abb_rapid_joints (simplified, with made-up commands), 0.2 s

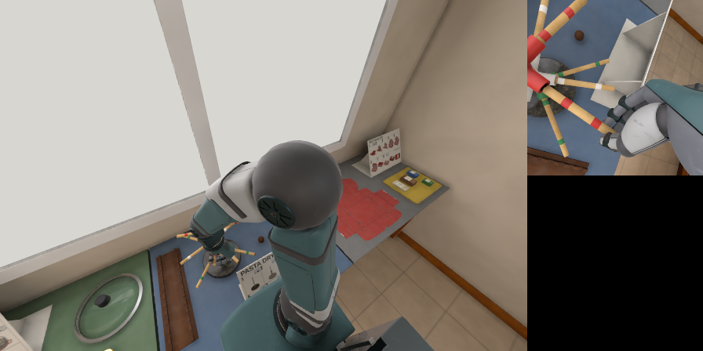R joints -29 5 140 40 135, 325 162 317, 9 54 -84, -27 -80 -54, 7, tips 16 36 124, 24 58 125, 7 57 124. Torso joints 768. Base. Camera 14 133 966, 65 -35 -67, -48 -88 0
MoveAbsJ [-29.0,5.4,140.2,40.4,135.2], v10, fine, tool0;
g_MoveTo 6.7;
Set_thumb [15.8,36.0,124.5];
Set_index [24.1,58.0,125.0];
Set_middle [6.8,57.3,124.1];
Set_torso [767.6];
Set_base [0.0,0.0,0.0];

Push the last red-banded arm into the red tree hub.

MoveAbsJ [-29.0,4.9,140.0,41.1,135.1], v20, fine, tool0;
g_MoveTo 0.0;
Set_thumb [17.5,46.3,121.3];
Set_index [23.0,52.3,123.1];
Set_middle [6.4,53.0,122.0];
